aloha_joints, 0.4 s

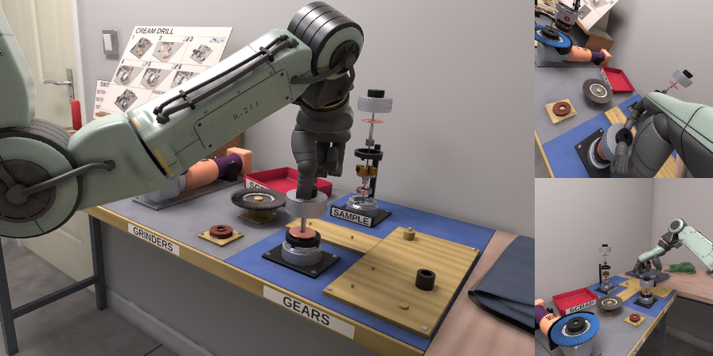R joints 38 10 110 29 -96 -45, 527 -204 106, 0 0 -100, 96 29 0, 14, tips 23 33 129, 23 78 131, 8 54 75, -14 52 67. Torso joints 746. Base. Camera -44 -458 324, 83 48 -30, 51 -86 5
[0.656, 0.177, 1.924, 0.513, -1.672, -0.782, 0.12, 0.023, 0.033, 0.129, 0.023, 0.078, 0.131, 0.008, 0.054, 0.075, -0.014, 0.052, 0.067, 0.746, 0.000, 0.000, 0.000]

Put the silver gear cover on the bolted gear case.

[0.657, 0.162, 1.900, 0.512, -1.638, -0.802, 0.00, 0.024, 0.043, 0.125, 0.025, 0.067, 0.127, 0.008, 0.054, 0.075, -0.014, 0.052, 0.067, 0.746, 0.000, 0.000, 0.000]
